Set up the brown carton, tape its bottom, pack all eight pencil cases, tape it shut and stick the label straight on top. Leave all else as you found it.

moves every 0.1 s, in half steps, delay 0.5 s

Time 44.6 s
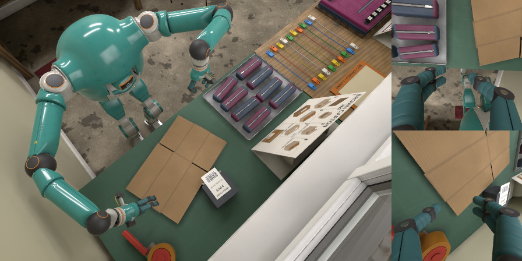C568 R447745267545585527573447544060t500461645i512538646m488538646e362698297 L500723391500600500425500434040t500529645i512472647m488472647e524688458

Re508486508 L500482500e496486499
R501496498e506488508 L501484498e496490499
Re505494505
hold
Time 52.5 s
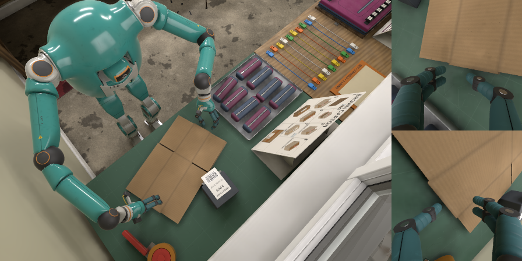C568 R447765270546585527573447544058t500463645i512538646m488538646e367700303 L508768365511586451413533537037t500526645i512472647m488472647e507732467

R508490508t500507499 L496504499473500516500
R506490508t500509499 L496504499471500517500t500506501
R506488508t500511499 L498504499471500517500
R508486508t500512499 L498504499471500517500t500507501
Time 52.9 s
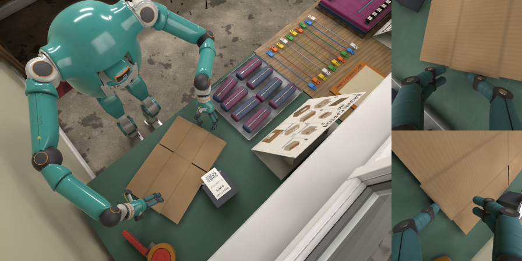C568 R448763272545585527573447544064t500457646i512538646m488538646e365699303 L507768363510585448412532536039t500528646i512472647m488472647e506733466

R508484510t500513499 L498504499473500518500
R508482510t500514500 L498504499475500516500
R508474510t500514500 L498504499478498513500e484508523
R508466510t500514499 L500502500483498510500t500507502
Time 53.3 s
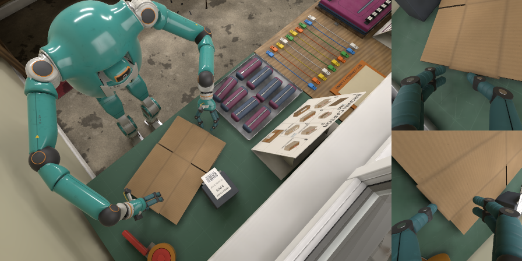C568 R448761272545585526573448544067t500454645i512538646m488538646e365697302 L507768363501575434409528531038t500528645i512472647m488472647e503736476

R508474508t500513499 L498500499490498508500
L497500497495500503500
R506500508 Lt500507501
hold
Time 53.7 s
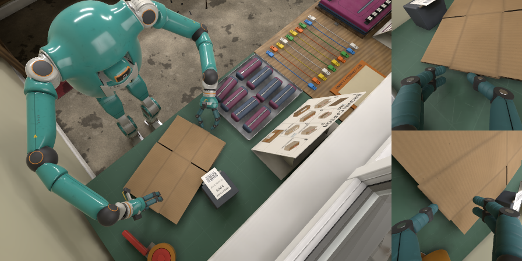C568 R448758272545585526573448544064t500457645i512538646m488538646e364695302 L508769364493561421406523526039t500528645i512472647m488472647e498739484

Rt500508499
Rt500507499 Lt500506501
hold
R506496510t500505500 L495498495
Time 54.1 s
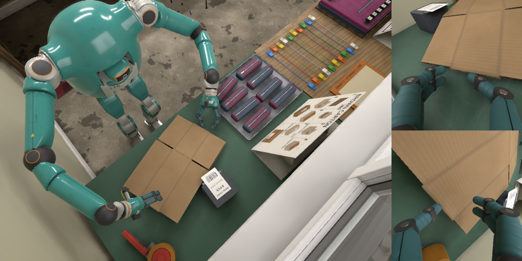C568 R449753273545585526573448544058t500462645i512538646m488538646e363693302 L508769365491555417405520524040t500529646i512472647m488472647e497739486

R504472518502502499500 L494498492
R501446527502504499500t500504500 L492498490499502502500
R500428539502506499500 L490498485499506502500
R499422551502508499500 L488496482498508501500
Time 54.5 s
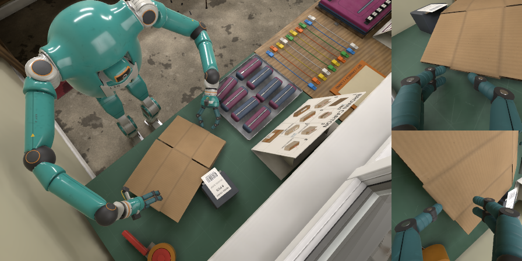C568 R449753273545585526573448544057t500464645i512538646m488538646e363693302 L508769365491554417405521524040t500530646i512472647m488472647e497739486

R498422562502510499500t500504499e455450498 L485498477498510499500t500505501
R498428570502512499500e456450501 L482498473500512500500
R502438579504514499500t500502499e464456503 L480498468499514502500
R506450586504516499500t500501500 L478498465499516502500t500503501
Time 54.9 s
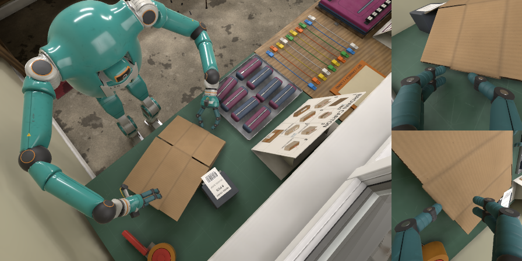C568 R448747275546585525574448543058t500463646i512538646m488538646e360689301 L508769364490555417405521525041t500530646i512472647m488472647e497739486

R517468593502518501500t500499501 L477498463499518502500
R527488594499516504500t500498501 L478498465499518502500
R537510588491510512500t500496501 L487498478
R546520576483504516500t500497501 L498498491500504500500t500501500
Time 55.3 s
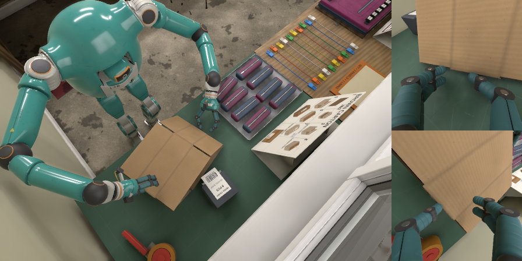C568 R448732284547585522576448538057t500464645i512538646m488538646e350679301 L506769361485555418407521531041t500531646i512472647m488472647e499738482

R546530562486500513500t500497500 L502498501
R536532545494500507500t500498500 Lt500499500
R519522524e524500502 L502500501
Lt500498500
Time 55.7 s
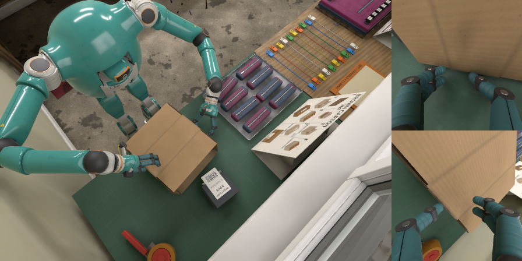C568 R450723305549586515582449528056t500465645i512538646m488538646e348672301 L501769354473554421412520544042t500531646i512472647m488472647e501739474

Lt500497499
hold
Lt500498499
Re501530496 Lt500498499
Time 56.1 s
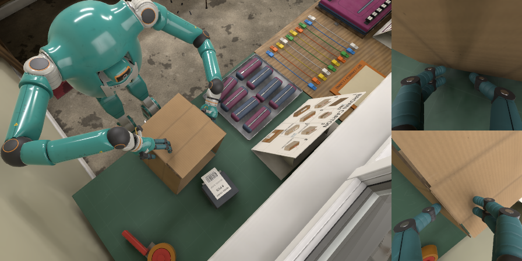C568 R459729318541591505586460530060t500461645i512538646m488538646e362672302 L501769353471554421413520546043t500532646i512472647m488472647e501739472

Re503556495
Re503562497
R502500501e504560499 L500496500
R502502501e508566502
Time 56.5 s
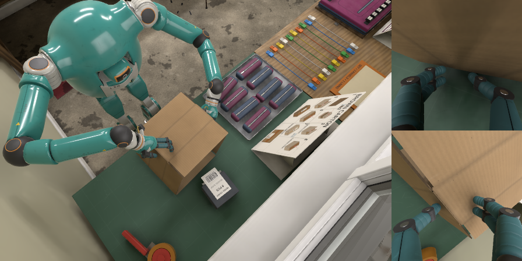C568 R460730319541591506586460530060t500461645i512538646m488538646e363671302 L501769353471554421413520545041t500530646i512472647m488472647e501739472

Re509568504
Re512566509
Re515568512 Lt500501501
Re518570517
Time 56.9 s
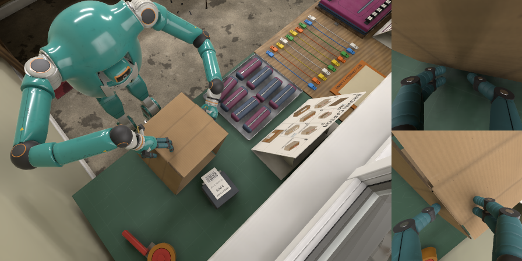C568 R460730319541591506586460530061t500460645i512539646m488538646e363680301 L501769353471554421413520545039t500528645i512472647m488472647e501739472

R500502500t500501500e522570520
Re524566525
Re528566528
Rt500501500e533562533
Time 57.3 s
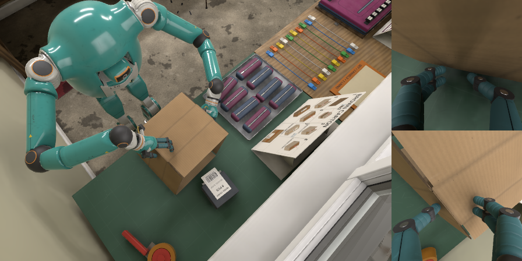C568 R460730319541591506586460531061t500460645i512539646m488538646e365694302 L501769353471554421413520545039t500528645i512472647m488472647e501739473

Rt500502500e534560536
Re526538528
R500502500
hold
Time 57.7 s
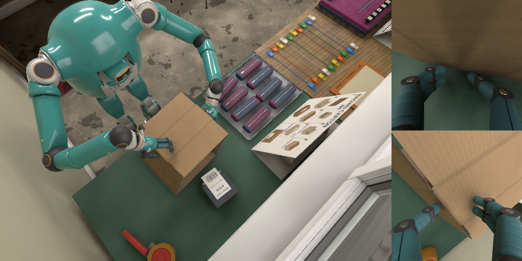C568 R460730319541591506586460531061t500460645i512539646m488538646e370709307 L501769353471554421413520545040t500529646i512472647m488472647e501739473

hold
R502500501
Ri500499500 L501498504
R506504508 L517484536498498499500
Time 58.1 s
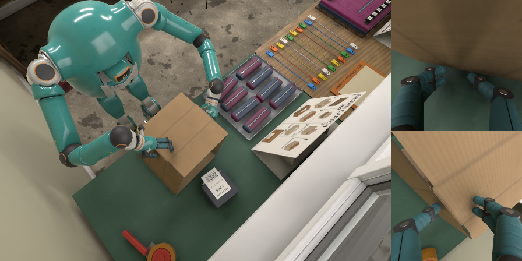C568 R460730319541591506586460530060t500461646i512539646m488538646e376721313 L501769353471554421413520545040t500529646i512472647m488472647e501739473

R510510515e502498499 L536466574497498497500t500503500i500497500m500497500
R517516521e499492496 L544448590492504492500t500510500i500490500m500490500
R519520522t500500501e500490494 L545438586487508486500
R521528524t500499500e504500501 L549438581477512477500
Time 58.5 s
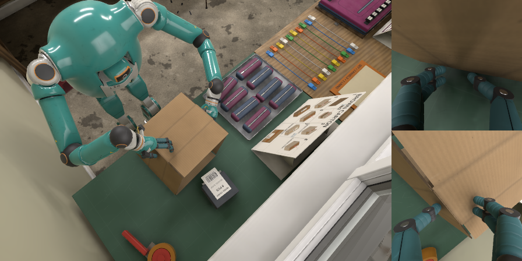C568 R460730319541591506586460531060t500461646i512539646m488538646e376721313 L501769353471554421413520545040t500529646i512472647m488472647e501739472

R519532522t500499500 L547444574469518469500
R505508505 L518458534464520464500
R484482483t500499500 L481476485462520463500
R461456459 L453496444467516469500
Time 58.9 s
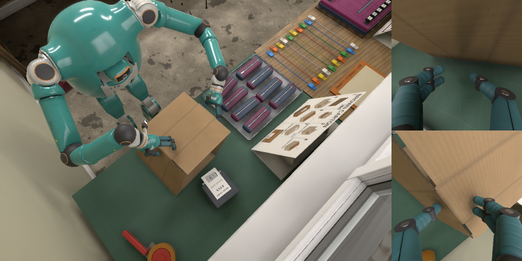C568 R463732322541591505586460531059t500462645i512538646m488538646e377720313 L509760369473552419415526545051t500535646i512467647m488467647e502734485

R446444444501500496500e445456465 L441510425472514474500
R440452437508506486500e414472467 L442512429478510480500
R438470436518514472500 L451510444485506486500
R447488449526518457500 L461506459490504489500
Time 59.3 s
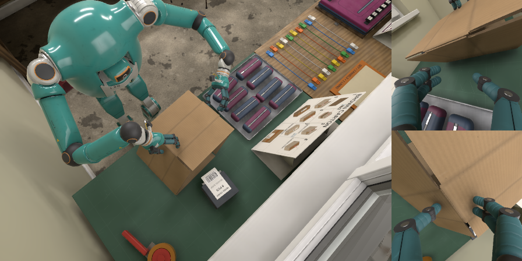C568 R465736324540591506586460531060t500461646i512538646m488538646e378720314 L515749380473538412430556545059t500539646i512462647m488462647e497732498

R459496460528522449500 L472500472495504495500
R468504471528526448500 L482500483499502498500
R476506481529526446500 L489500489
R479514486529526444500 L490502491
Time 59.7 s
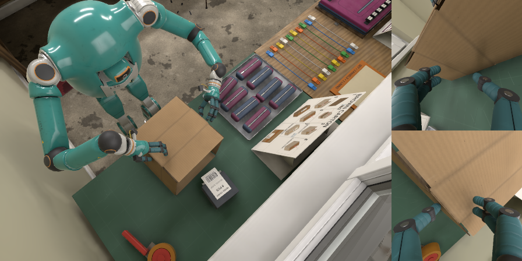C568 R454726312548588508584452526060t500461646i512538646m488538646e366714308 L504750365471526408446575538059t500539646i512462647m488462647e492743488

R480522489529526446500e458604605 L492500492
R480532491528524449500 L493500494
R482542491524522455500 L495500495
R489562495516514471500
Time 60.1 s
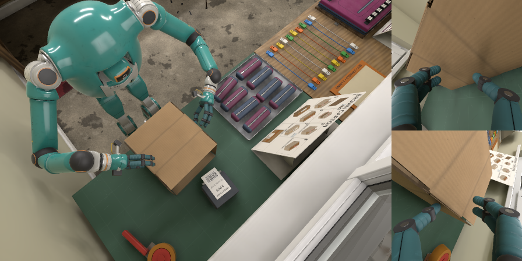C568 R446724305578562513562422500060t500461646i512538646m488538646e344728313 L498750359470524408450579537059t500539646i512462647m488462647e490747483

R496580499 L499500498
R501588502 L499500498
R501584502 L497500497
R506552508 L494500492
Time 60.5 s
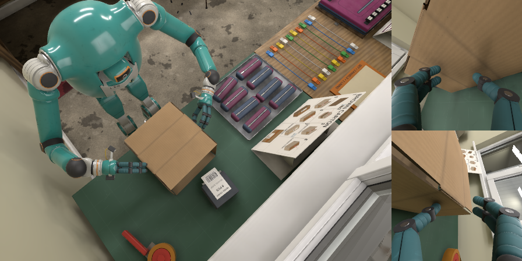C568 R442729302597525506526407473060t500461646i512538646m488538646e333749334 L496751358470524408450578537059t500539646i512462647m488462647e490747482

R513518514 L489500489
R511502511 L490500491
hold
hold
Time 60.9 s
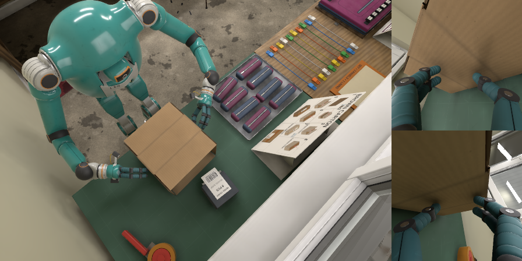C568 R441745302599516503516407468061t500461646i512539646m488538646e332758349 L496751357470524408450578537059t500539646i512462647m488462647e490747481

R509480515507500504500 L489480495502500509500
R508462519514500510500t500497500i500498500 L488462499509500515500
R506448524521498516500 L487450503513498520500t500501501
R505448528526496519500t500497501 L486452507520498526500
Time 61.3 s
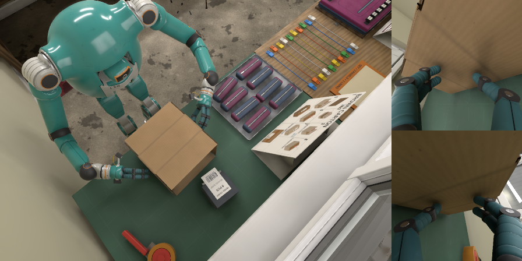C568 R442750303599516502516406469059t500463645i512539646m488538646e332759352 L495751356470525408451579537059t500538645i512462647m488462647e491747481

R506450531529498522500t500497501 L487454509523500529500
R508456531529500522500t500496501i500498500e519476453 L490456508523500529500
R510460532529500522500t500496501e527476453 L492462506521500528500
R513464530531500523500 L494466507521500528500
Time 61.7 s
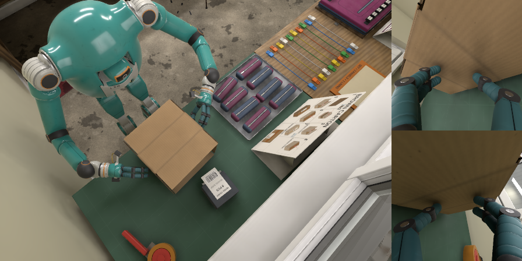C568 R441745304597522502522409464059t500462645i512539646m488538646e331758349 L495746357468529410447573542059t500539645i512462647m488462647e494744481

R517468529531500523500i500499501 L499470504523498529500
R521472528529500522500i500499501 L503474503523498529500
R524476527529502522500 L506478502523498529500
R524478525529502522500 L507482498523498529500
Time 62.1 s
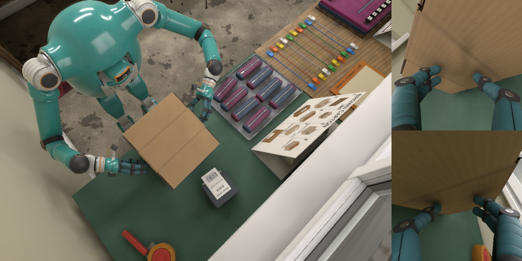C568 R440736307592539507537423448059t500462645i512538646m488538646e331751338 L494737361462539416435554554060t500539645i512462647m488462647e502735481

R525482523531502523500t500496502 L509486496524498527500
R527486522531502523500 L510490494524498527500
R530490520529504522500 L510492494526498528500
R532492519529504522500 L510496494526496528500
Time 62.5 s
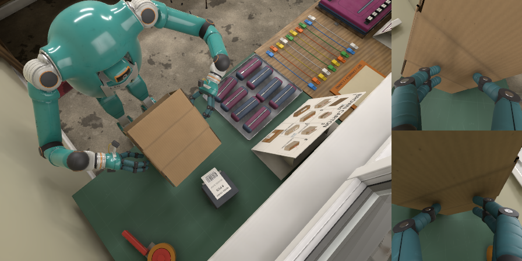C568 R442730311583554516549443435059t500461645i512537647m488538646e337744327 L496731364453546425428529563060t500539645i512462647m488462647e508728478

R530496520529504522500i500500499 L507500496526496528500
R525500521529504522500 L505504497524496527500
R523506523529506522500t500496500i500501499 L501508496524496525500
R521510524529506522500i500501500 L499512498527496524500
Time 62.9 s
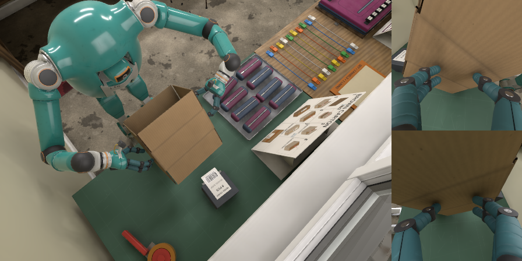C568 R445728313572564527557467425059t500461646i512537647m488538646e346736319 L500729366442550435426503567060t500539645i512462647m488462647e512722473

R519512522529506522500 L499516498529496524500
R519518522529506522500 L497522497526496526500
R518524519529506522500 L495528497526496526500
R516528517525506521500 L493532496525496521500t500503502
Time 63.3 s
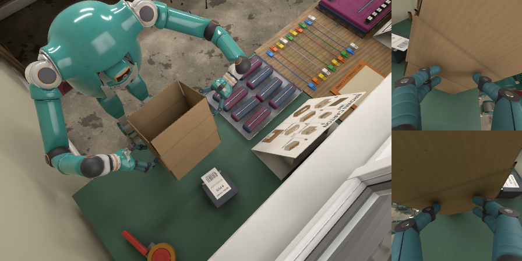C568 R448728315561570538560490421060t500461646i512537647m488538646e355731315 L504728367433549444428479567059t500539645i512462647m488462647e514719467

R515528514517504515500t500498500e512496501 L492534492519496513500
R513526512509504506500e498496499 L490530491511496507500t500502501
R512514509503506503500e498500501 L489518489
Rt500498501e501506502 L486510490
